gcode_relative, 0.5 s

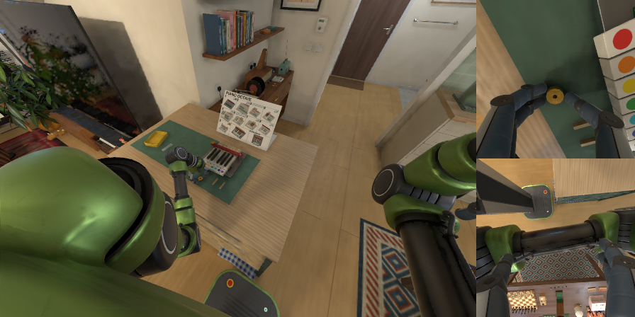R 270 -206 1447, 0 0 -100, 100 0 0, 126, tips 0 -75 146, 12 74 147, -12 74 147. L 444 485 918, 0 0 -100, 88 -48 0, 28, tips 0 23 145, 12 -22 146, -12 -22 147. Base. Head 30 48. Camera 102 41 1663, 58 33 -75, 50 -87 0

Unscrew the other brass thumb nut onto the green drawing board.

T2 G91 G1 X5.5 Y1.0 Z38.5 A0.0 B0.0 C0.0 S29.5
T2 M100 (thumb) 0.0 1.5 1.1
